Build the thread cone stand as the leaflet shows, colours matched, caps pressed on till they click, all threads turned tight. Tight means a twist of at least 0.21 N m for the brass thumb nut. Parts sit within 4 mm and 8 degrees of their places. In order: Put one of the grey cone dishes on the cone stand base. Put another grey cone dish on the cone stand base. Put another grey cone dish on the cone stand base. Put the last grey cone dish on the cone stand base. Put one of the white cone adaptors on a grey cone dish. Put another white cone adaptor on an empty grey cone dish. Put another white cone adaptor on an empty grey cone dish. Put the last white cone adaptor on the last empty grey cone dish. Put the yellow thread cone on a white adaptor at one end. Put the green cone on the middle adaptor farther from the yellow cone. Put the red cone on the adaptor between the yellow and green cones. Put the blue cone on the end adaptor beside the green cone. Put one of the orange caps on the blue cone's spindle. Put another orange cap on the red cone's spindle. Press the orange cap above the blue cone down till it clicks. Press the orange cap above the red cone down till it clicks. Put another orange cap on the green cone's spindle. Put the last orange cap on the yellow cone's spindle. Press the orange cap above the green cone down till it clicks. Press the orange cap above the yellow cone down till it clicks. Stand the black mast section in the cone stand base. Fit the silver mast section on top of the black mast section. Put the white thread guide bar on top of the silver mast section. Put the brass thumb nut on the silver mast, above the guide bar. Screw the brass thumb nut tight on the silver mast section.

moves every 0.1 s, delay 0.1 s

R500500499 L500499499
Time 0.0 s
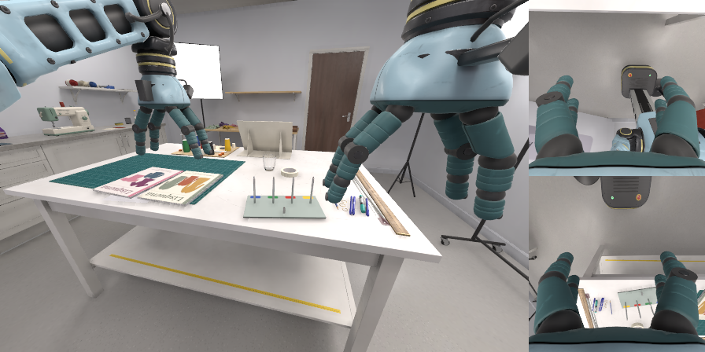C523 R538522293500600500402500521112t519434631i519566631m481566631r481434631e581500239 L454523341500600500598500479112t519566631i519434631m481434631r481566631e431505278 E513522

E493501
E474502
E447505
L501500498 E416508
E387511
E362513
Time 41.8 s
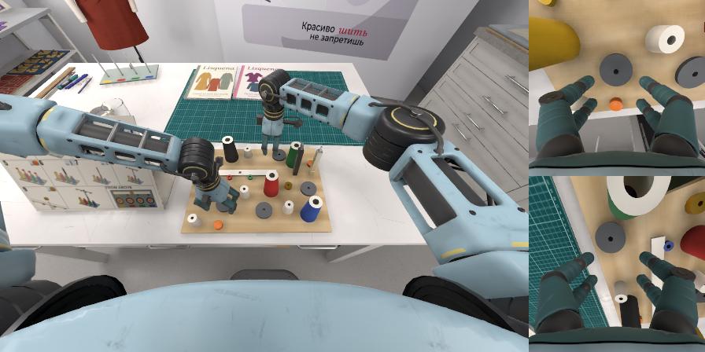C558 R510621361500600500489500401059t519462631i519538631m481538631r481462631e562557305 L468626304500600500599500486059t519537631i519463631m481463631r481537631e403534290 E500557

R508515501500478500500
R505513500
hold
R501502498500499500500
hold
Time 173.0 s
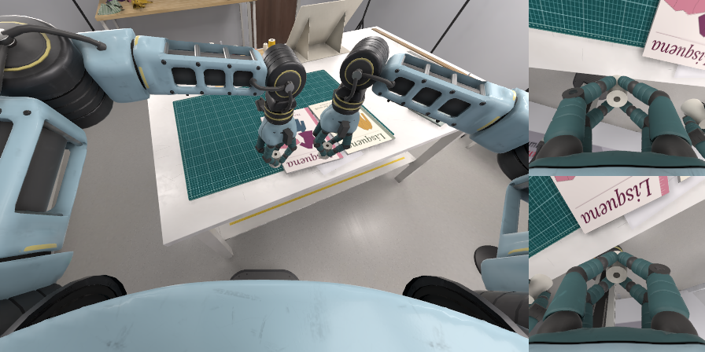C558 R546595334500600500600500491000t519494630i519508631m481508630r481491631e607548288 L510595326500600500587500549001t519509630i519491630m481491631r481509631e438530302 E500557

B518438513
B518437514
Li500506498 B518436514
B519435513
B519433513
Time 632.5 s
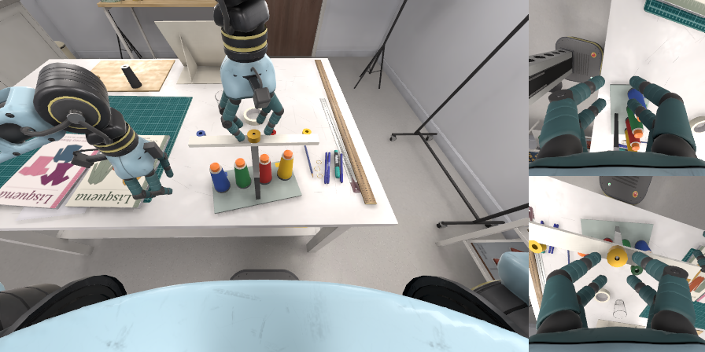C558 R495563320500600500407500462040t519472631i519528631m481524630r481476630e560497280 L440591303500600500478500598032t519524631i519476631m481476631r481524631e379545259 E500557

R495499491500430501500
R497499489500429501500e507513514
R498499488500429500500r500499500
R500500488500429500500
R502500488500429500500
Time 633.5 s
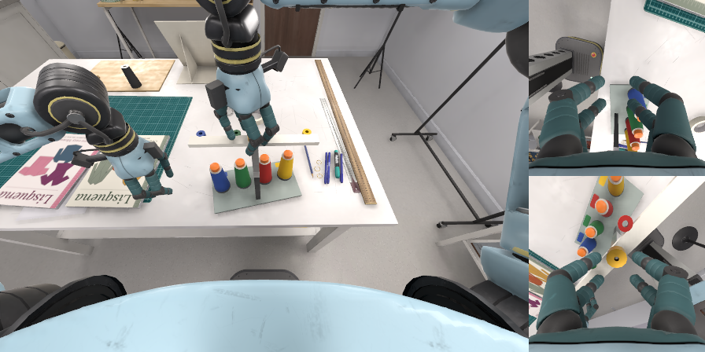C558 R494563312500600500577500436039t519472631i519528631m481527631r481473631e568509291 L440591303500600500478500598032t519524631i519476631m481476631r481524631e379545259 E500557

R512500497500429500500e512517510
R512500499500429500500e511518510
R512500502500429500500e510518509
R511500503500429500500e508518509
R510499505500430500500e506518508
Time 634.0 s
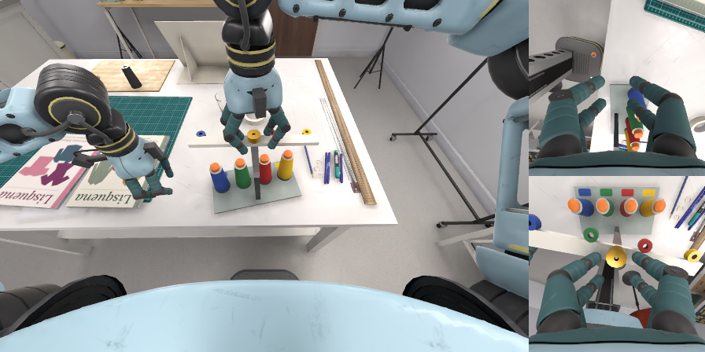C558 R499563312500600500594500534039t519472631i519528631m481527631r481473631e573516295 L440591303500600500478500598032t519524631i519476631m481476631r481524631e378545259 E500557

R508499507500430500500e504517508
R507500508500430500500e501517508
R504500509500429500500e499516508
R502500509500429500500e496515507
R500500510500429500500e494514507
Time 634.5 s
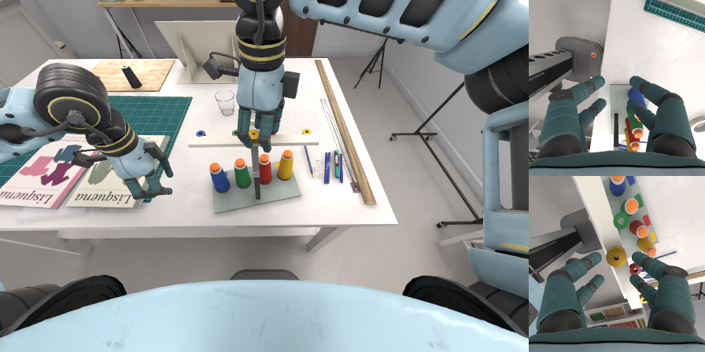C558 R501563315500600500520500598039t519472631i519528631m481527631r481473631e575523298 L440591303500600500478500598032t519524631i519476631m481476631r481524631e378545259 E500557

R498500509500429500500e492512506
R496500508500433500500
R497500505501452500500
R499499502501474500500
hold
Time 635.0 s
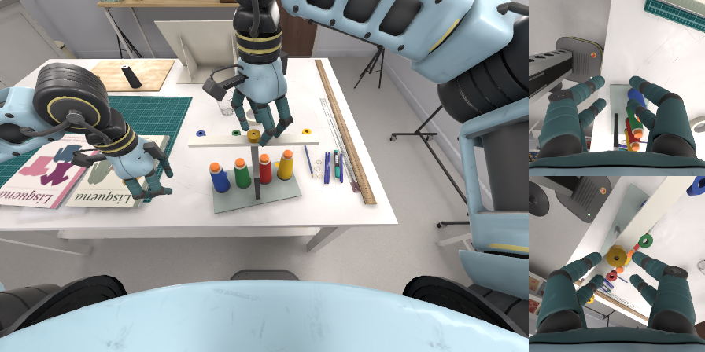C558 R500563319500600499428500569039t519472631i519528631m481527631r481473631e572528301 L440591303500600500478500598032t519524631i519476631m481476631r481524631e379545258 E500557

hold
hold
hold
R500500498t500511500i500488500m500488500r500512500
hold
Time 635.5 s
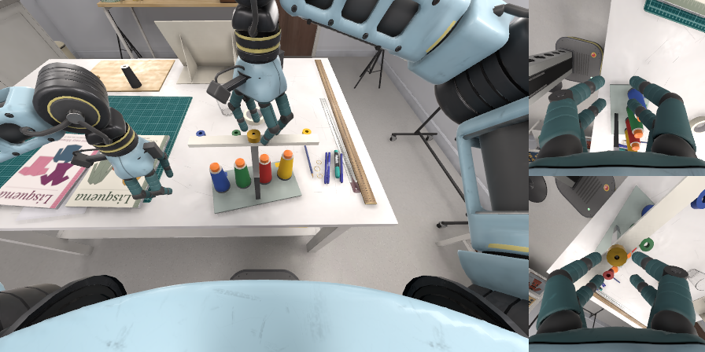C558 R500563319500600500425500566038t519473631i519527631m481527631r481473631e572528301 L440591303500600500478500598032t519524631i519476631m481476631r481524631e378545259 E500557

Rt500511500i500488500m500488500r500512500
R501499498500501500500t500501500i500497499m500497499r500503499
R502500498500507500500t500505498i500490496m500493497r500507497
R503500497500517500500t500510496i500482492m500487494r500513494
R505500495500536500500t500512495i500481492m500486493r500514493
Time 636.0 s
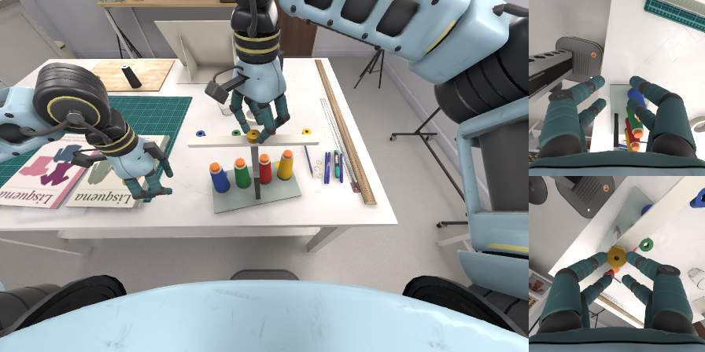C558 R500563319500600500428500569022t519481631i519519631m481513629r481487630e572528301 L440591303500600500478500598032t519524631i519476631m481476631r481524631e378545259 E500557

R505499492500553500500t500514495i500479492m500488495r500513495
R505499489500565500500r500508497
R504499488500569500500e506487494
R502499488500571500500e505485493
R499499488500571500500e502483492
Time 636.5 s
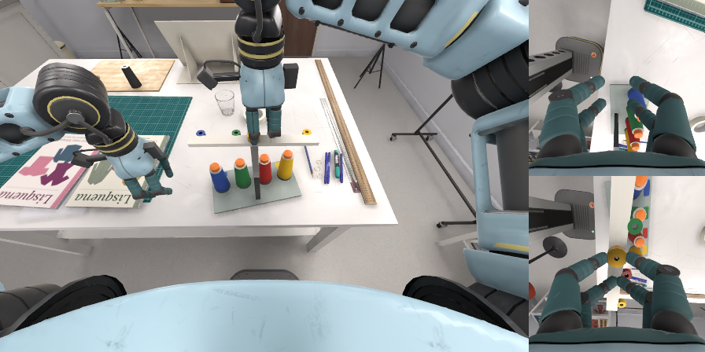C558 R501563316500600500500500600020t518482630i519518631m481506627r481494627e574525299 L440591303500600500478500598032t519524631i519476631m481476631r481524631e378545259 E500557

R497499489500571501500
R495499490500571500500
R493499491500571500500
R492499493500572500500
R491499495500572500500e491482491
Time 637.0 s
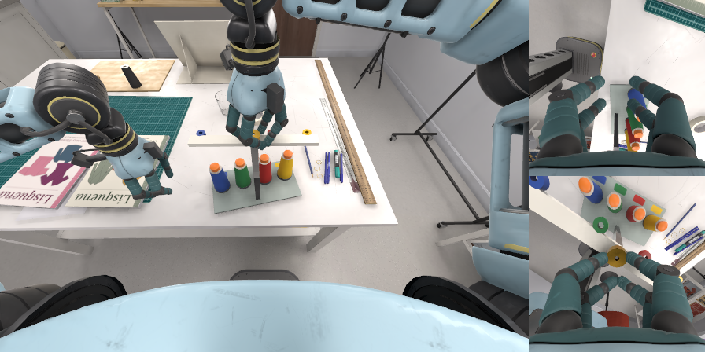C558 R499563312501600500591500542020t518482630i519518631m481506627r481494627e573517296 L440591303500600500478500598032t519524631i519476631m481476631r481524631e378545259 E500557

R490499497500572501500e490481490
R491499500500571500500
R491499502501571500500
R492499504501571500500
R493499506501571500500
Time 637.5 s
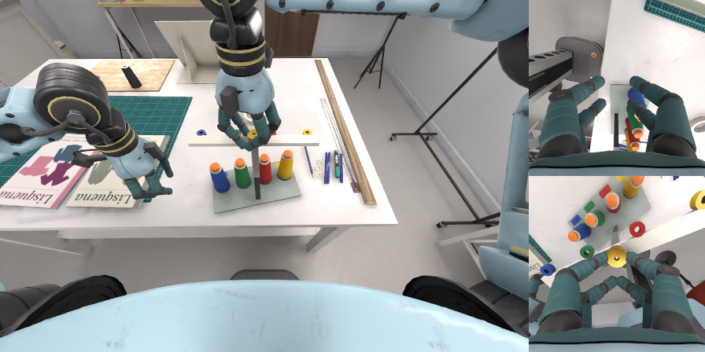C558 R494563312500600499582499443020t518482630i519518631m481506627r481494627e568509292 L440591303500600500478500598032t519524631i519476631m481476631r481524631e379545259 E500557

R495499507500571500500e487485489
R496499509500571500500e487484488
R499499509501571500500
R501499510501571500500
R503499509501571500500
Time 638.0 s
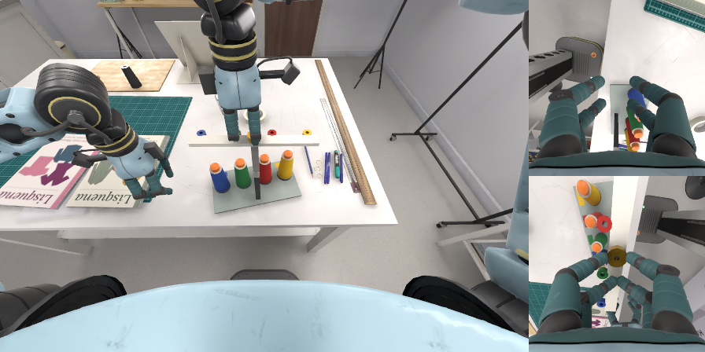C558 R492564316500600499502499400020t518482630i519518631m481506627r481494627e564504288 L440591303500600500478500598032t519524631i519476631m481476631r481524631e379545259 E500557

R505499509500571500500
R507499508500571500500
R509499506500571500500e492486484
R511499504501572500500
R511499503501568500500
